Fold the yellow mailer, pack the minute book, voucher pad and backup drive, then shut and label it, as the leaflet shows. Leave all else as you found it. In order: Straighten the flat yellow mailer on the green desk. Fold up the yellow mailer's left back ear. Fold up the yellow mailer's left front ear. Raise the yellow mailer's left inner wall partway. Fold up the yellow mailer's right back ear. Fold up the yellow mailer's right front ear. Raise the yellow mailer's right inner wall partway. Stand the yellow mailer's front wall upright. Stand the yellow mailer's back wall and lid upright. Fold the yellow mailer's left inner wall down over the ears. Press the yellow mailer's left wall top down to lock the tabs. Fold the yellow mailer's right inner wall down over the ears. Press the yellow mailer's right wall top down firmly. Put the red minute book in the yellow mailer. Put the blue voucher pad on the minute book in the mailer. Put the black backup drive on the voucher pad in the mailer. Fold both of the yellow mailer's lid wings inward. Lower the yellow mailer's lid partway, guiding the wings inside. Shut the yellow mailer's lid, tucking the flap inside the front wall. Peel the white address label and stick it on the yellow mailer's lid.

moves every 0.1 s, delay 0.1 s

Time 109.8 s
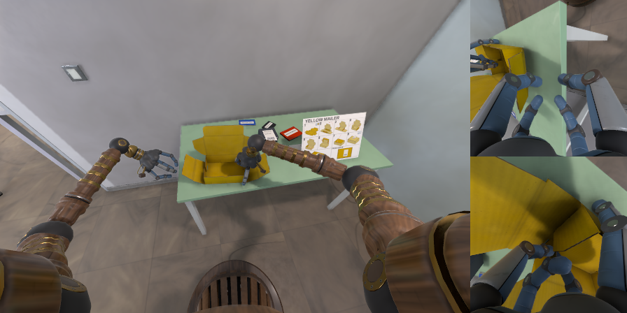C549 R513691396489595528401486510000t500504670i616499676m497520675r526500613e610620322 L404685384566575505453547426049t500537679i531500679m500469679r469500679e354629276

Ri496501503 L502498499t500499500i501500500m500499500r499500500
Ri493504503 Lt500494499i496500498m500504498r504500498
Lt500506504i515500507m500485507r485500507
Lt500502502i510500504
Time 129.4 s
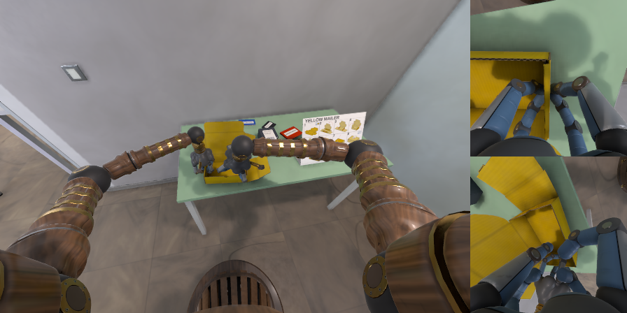C549 R496663372492591541410511458014t500500679i535500633m500534632r466500632e606599334 L451692388503600500433502425009t500514672i514495673m504486671r490504671e374611316

R491503495510486494500
R491504495510486494500
R491504495510486494500
R491503495510486495500
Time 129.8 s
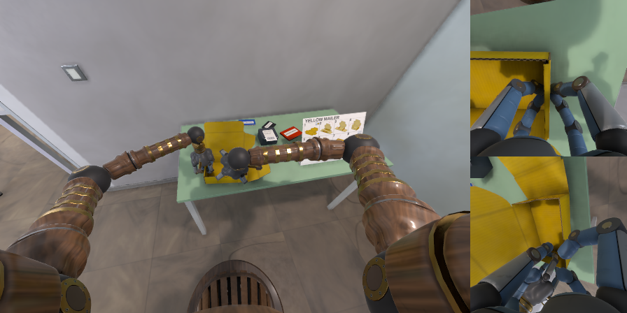C549 R492664371491585552422527443014t500500679i535500633m500534632r466500632e603596337 L451692388503600500433502425009t500514672i514495673m504486671r490504671e374611316

R491503495509486495500
R492503495509486494500
R491504495510486494500e491488507
R491504495510486494500
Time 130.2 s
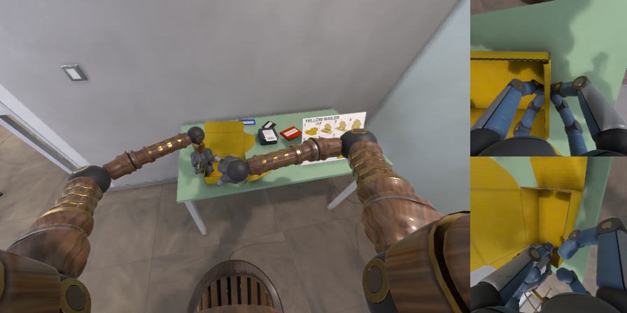C549 R488666369485578561439542433014t500500679i534500633m500534632r466500632e600592340 L451692388503600500433502425009t500514672i514495673m504486671r490504671e374611316

R492503496510486494500
R492504495509486494500
R491504495509486494500
R491503496510486495500
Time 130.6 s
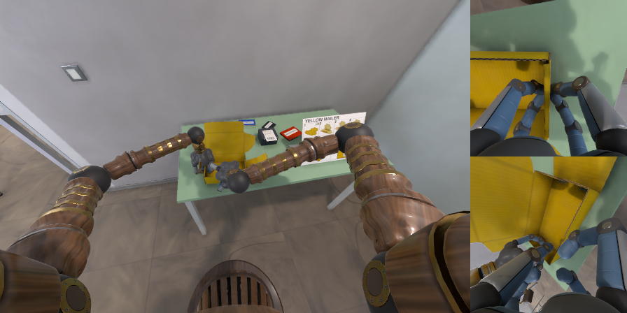C549 R484667368479570568459557429014t500500679i534500633m500534632r466500632e596588343 L451693388503600500433502425009t500514672i514495673m504486671r490504671e375611316

R491503495510486495500
R492503495509486494500
R492503496509486494500
R492504496510486494500
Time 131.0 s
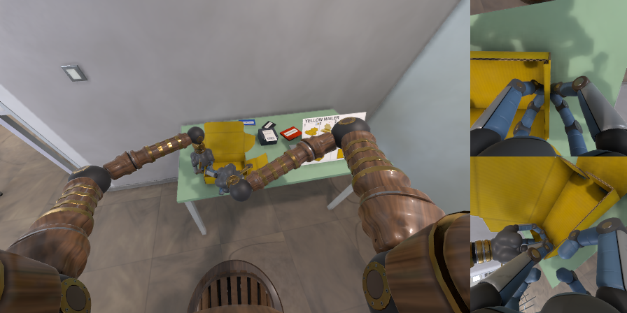C549 R479669367469562572480570431014t500500679i534500633m500534632r466500632e592584345 L451693388503600500433502425009t500514672i514495673m504486671r490504671e375611316

R492504496510486494500
R492504496509486494500
R492504496509486495500
R492503496509486495500
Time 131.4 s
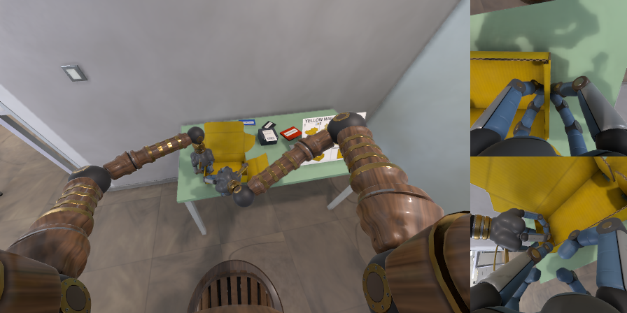C549 R475670365459554573501580440014t500500679i534500633m500534632r466500632e588580347 L451693388503600500433502425009t500514672i514495673m504486671r490504671e375611316

R492503496510486494500
R492503497510486494500
R492504497509486494500e500499500
R490504498508488495500e507510497
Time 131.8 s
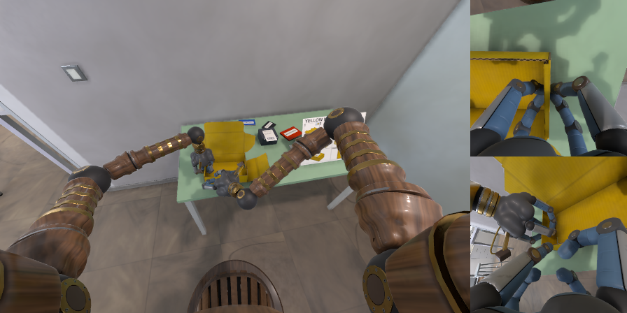C549 R471672364448548571519587455014t500500679i534500633m500534632r466500632e584577348 L452693388503600500433502425009t500514672i514495673m504486671r490504671e375611316

R487505502507490496500e508518495
R483506508504493498500e502515497
R479507512502497499500e489511501
R476508512
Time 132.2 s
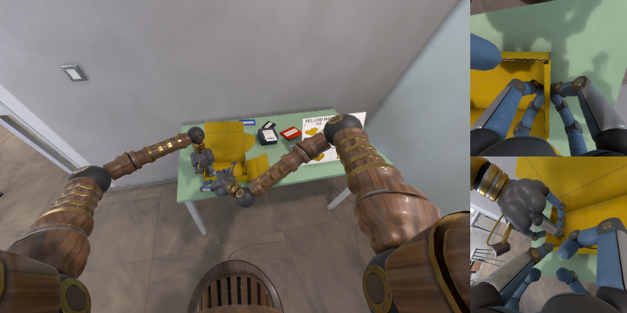C549 R464675366442545568529589466014t500500679i534500633m500534632r466500632e586583347 L451693388503600500433502425009t500514672i514495673m504486671r490504671e374611316

R478507511
R483505508
R489503504
R494501501
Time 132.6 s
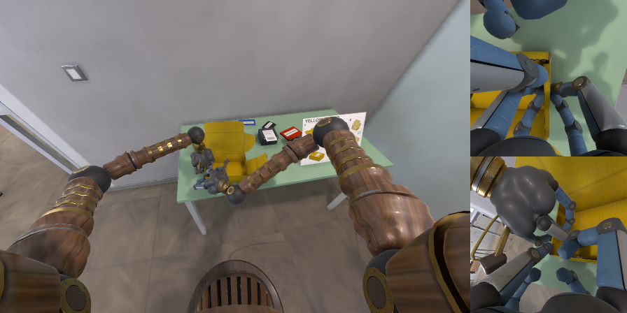C549 R455678371442545568530589466014t500500679i534500633m500534632r466500632e578586348 L452693388503600500433502425009t500514672i514495673m504486671r490504671e375611316

hold
hold
hold
R501501499
R501503499499500500500
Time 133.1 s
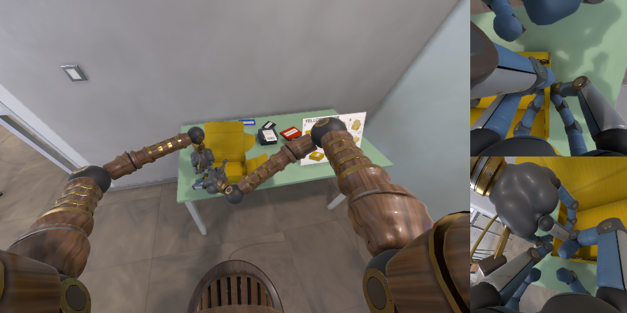C549 R454678371442545568530589466014t500500679i534500633m500534632r466500632e577587348 L451693388503600500433502425009t500514672i514495673m504486671r490504671e375611316

R500505499499500499500
R500505500499500499500
R500506500499500499500
R501507500498500499500 Li474502479m500521486
